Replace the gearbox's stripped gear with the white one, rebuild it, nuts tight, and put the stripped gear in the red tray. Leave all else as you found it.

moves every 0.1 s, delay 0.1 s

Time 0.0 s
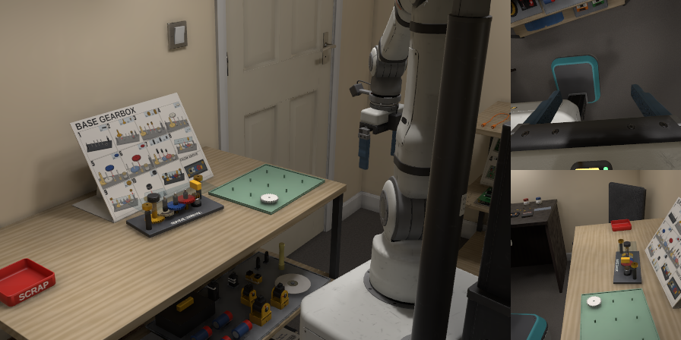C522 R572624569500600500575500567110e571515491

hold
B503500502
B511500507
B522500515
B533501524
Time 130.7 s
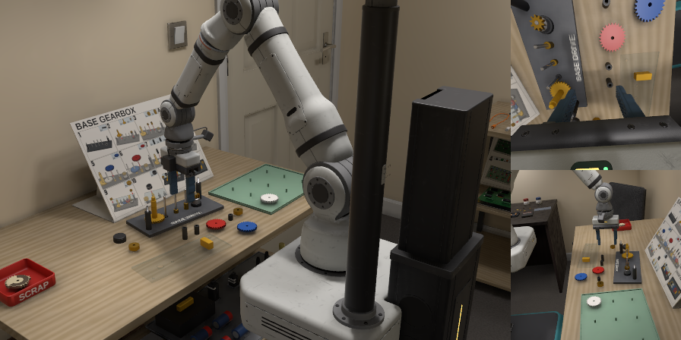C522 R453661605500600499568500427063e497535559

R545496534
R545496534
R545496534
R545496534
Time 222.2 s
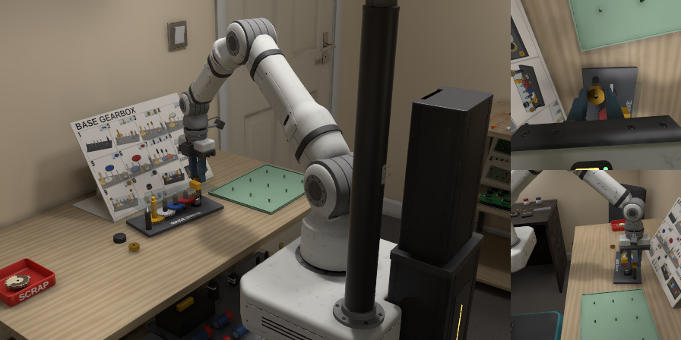C522 R457669650500600500568500427025e498557585

R500499499500528500500
R500499499500527500500
R500499499500522500500
R500499499500513500500
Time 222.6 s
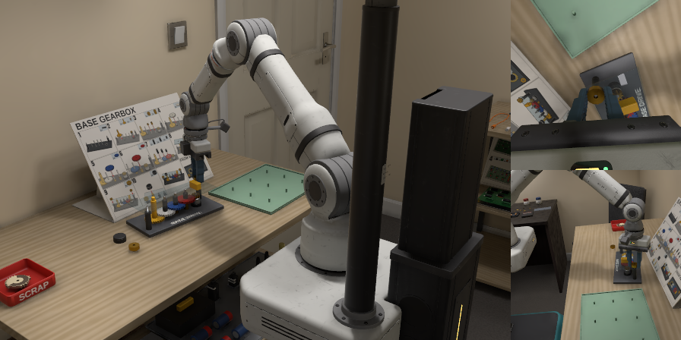C522 R457669650500600500539500408025e498557585

hold
hold
R501499499500502500510
R501499499500502500509
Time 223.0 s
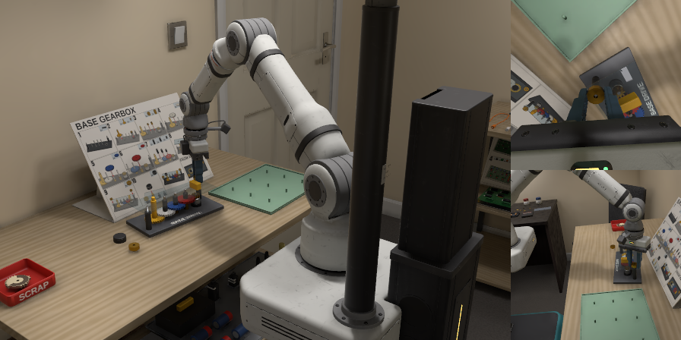C522 R457669650500600500529500404026e498557585

hold
R500500501
R500499501
R500495500
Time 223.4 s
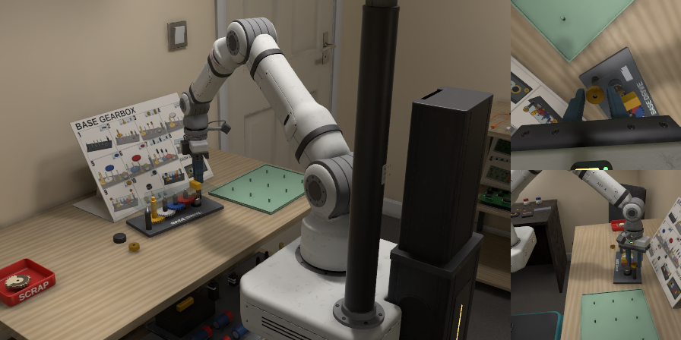C522 R457669650500600500528500404035e498556585

R500489500
R500482500
R499477498500497500504
R493479486500484500500
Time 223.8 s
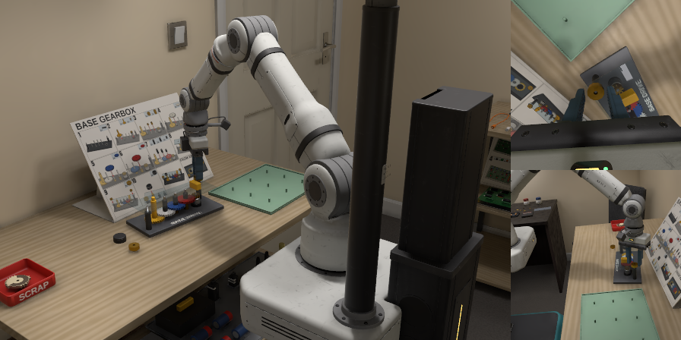C522 R457664650500600500527500404035e498554584

R486484472500469500500
R481492461500457499500
R478499457499451499500
R477504455499448500500
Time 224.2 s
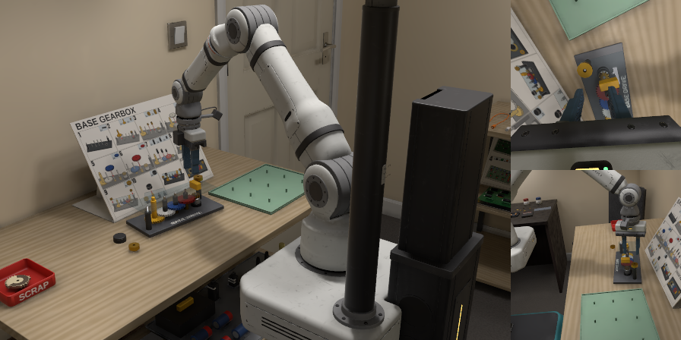C522 R452658640500600501562500421039e497548576

R477505455499448500500
R478504455500448500500
R478505455499448500500
R477505455499447500500
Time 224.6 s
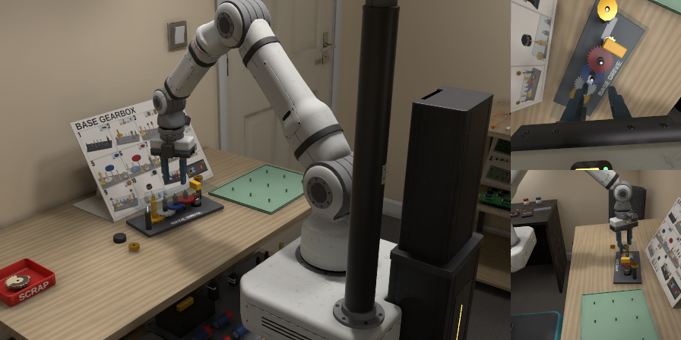C522 R443660621500600501599500485039e492544567

R477504455499447500500
R477504455499448500500
R477504455499448500500
R478505455499448500500
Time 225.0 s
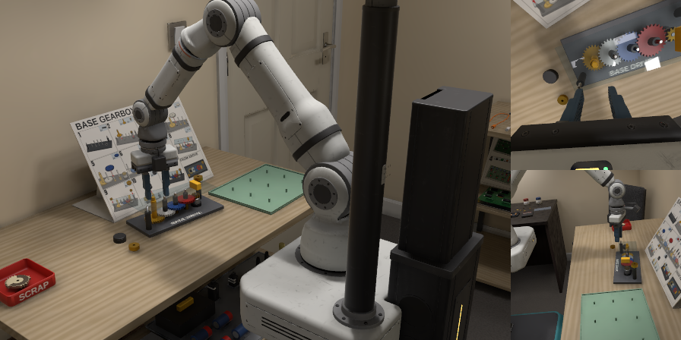C522 R433662602501600500582499557039e487541559

R478506456500449501500
R480514460500454501500
R483523467499462500500
R490532481499477500500
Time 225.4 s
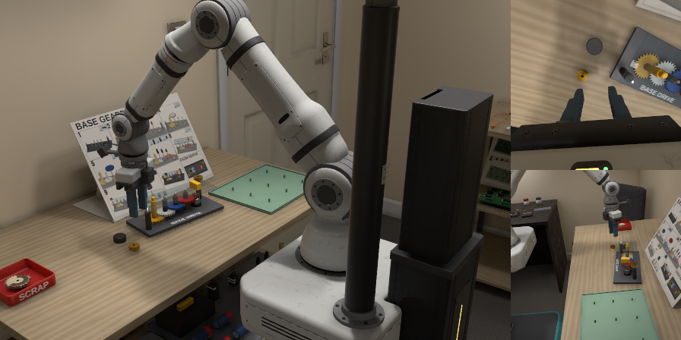C522 R424665584500600501524499597039e482541550

R497533493
R501526499500499500500
R501517500
R500508500
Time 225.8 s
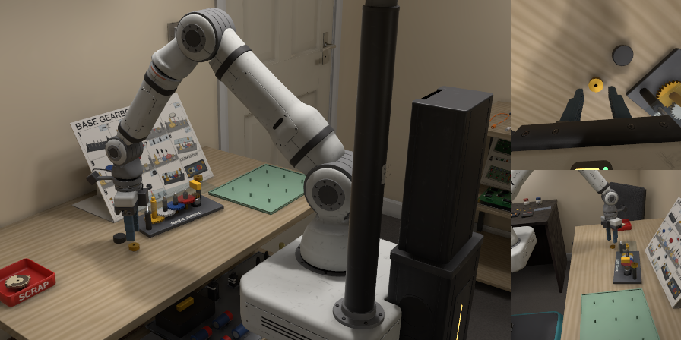C522 R422678579500600500504500600039e475548551

hold
hold
R500500500
hold
R500505500
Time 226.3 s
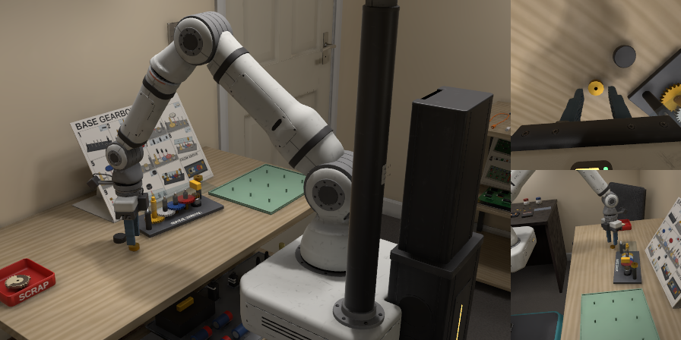C522 R422680579500600500504500600039e474549551

R500514500
R500518500
R500514500
R500506500
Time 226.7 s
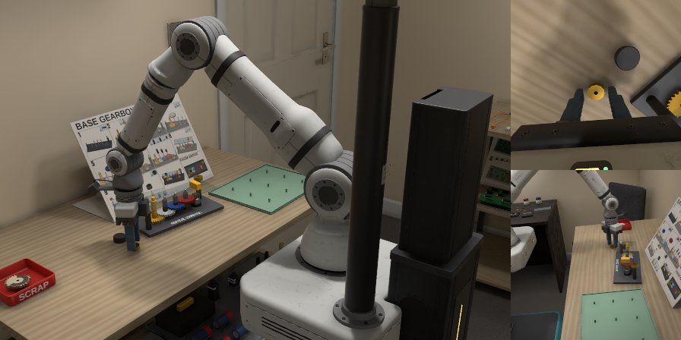C522 R422684579500600500504500600039e471552552

R500502500
hold
R500500500500500500462
hold
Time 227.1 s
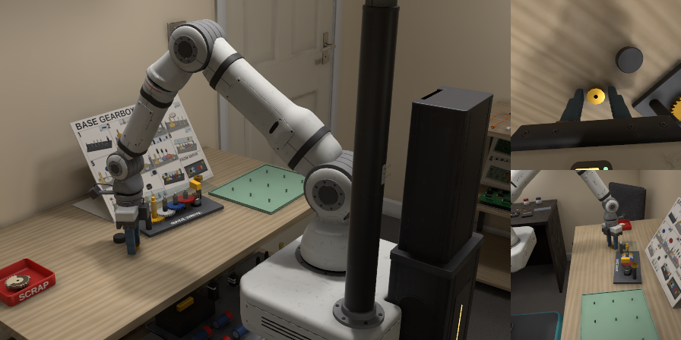C522 R422686579500600500504500600039e471553553

hold
hold
hold
hold
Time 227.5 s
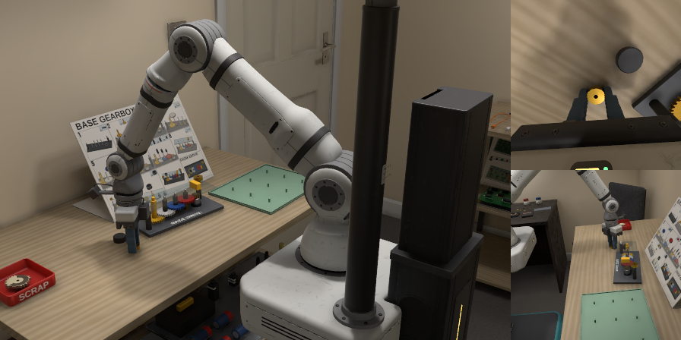C522 R422686579500600500504500600025e471553553

R501496502500492500500
R503491505500482500500
R504484510500469500500
R506479513499458500500
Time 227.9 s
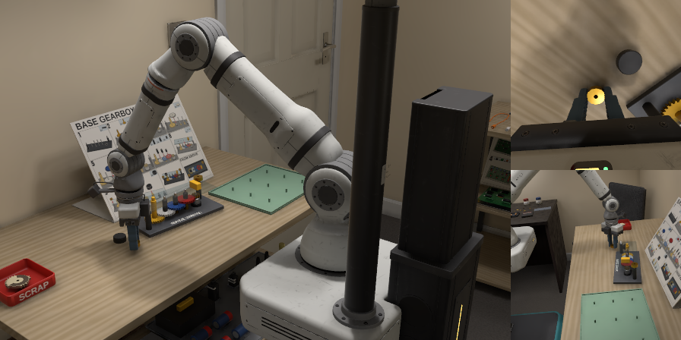C522 R422684581500600500487500599025e472552553

R506476515499451500500
R506476516500449500500
R506476516500449500500
R506475516500449500500
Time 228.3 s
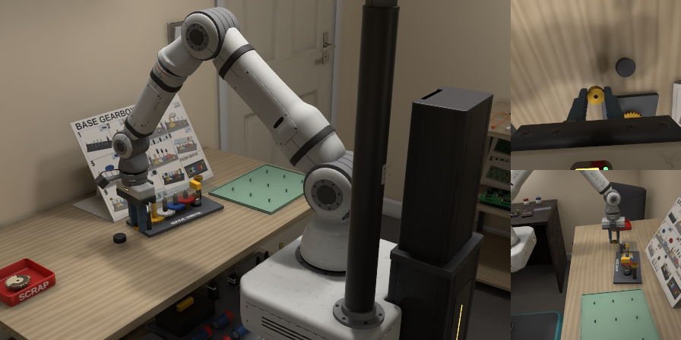C522 R425674587500600500426500567025e477547554

R506475516500449500500
R507476516500448500500
R507476515500448500500
R506478515500450500500
